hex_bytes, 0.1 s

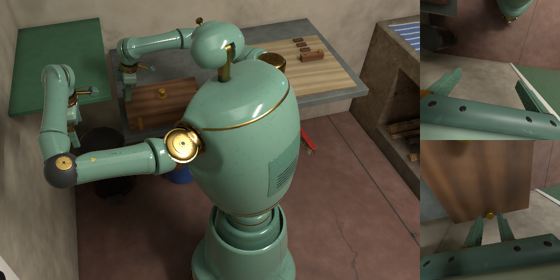R -344 1006 1219, -19 98 -7, 27 -2 -96, 28. L -443 896 912, 0 100 0, 18 0 -98, 110. Base. Camera 1124, -1 72 69, 100 2 0

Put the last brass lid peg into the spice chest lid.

8BE7E3776800800800BDB800800800800800800000800800800
